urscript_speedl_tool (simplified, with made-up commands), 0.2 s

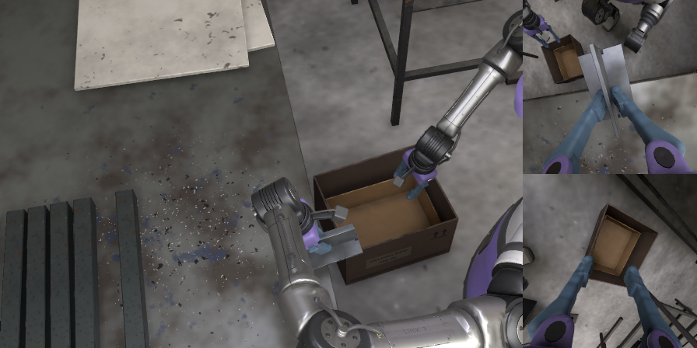R 238 1591 1006, -22 97 12, -42 -20 88, 50. L 9 1263 668, 36 93 8, 22 0 -97, 4. Camera 2093, -7 83 55, 100 9 0

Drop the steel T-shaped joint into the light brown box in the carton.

right: speedl(in_tool([0.062, 0.012, -0.227, 0.13, 0.26, -0.17]), a=5)
right: rq_move(127)
left: speedl(in_tool([0.066, -0.039, 0.022, 0.18, 0.17, -0.44]), a=5)
left: rq_move(255)
